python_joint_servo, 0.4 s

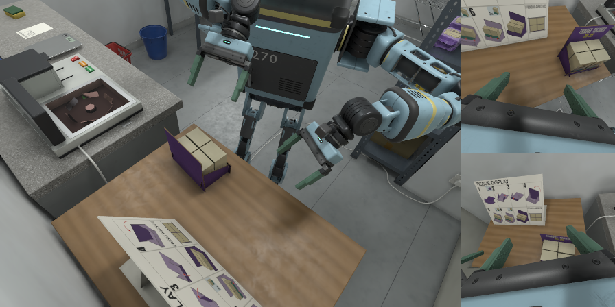R joints 145 26 -102 122 -106 86 102, 469 -89 1236, 76 -9 -64, -11 -99 1, 110. L joints 101 57 -85 119 -101 49 12, 500 146 1072, 43 -55 -71, -79 -61 0, 110. Torso joints 482. Base. Camera 942 124 1644, -58 -20 -79, -36 93 3
right.servo_j([2.534, 0.460, -1.780, 2.133, -1.858, 1.508, 1.780])
right.gripper.move(0.110)
left.servo_j([1.761, 1.001, -1.479, 2.075, -1.754, 0.847, 0.217])
left.gripper.move(0.110)
torso.move(0.482)
base.move(0.000, 0.000, 0.000)

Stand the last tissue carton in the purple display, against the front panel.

right.servo_j([2.542, 0.792, -1.718, 2.127, -1.810, 1.316, 1.283])
left.servo_j([1.758, 1.000, -1.481, 2.073, -1.755, 0.845, 0.217])
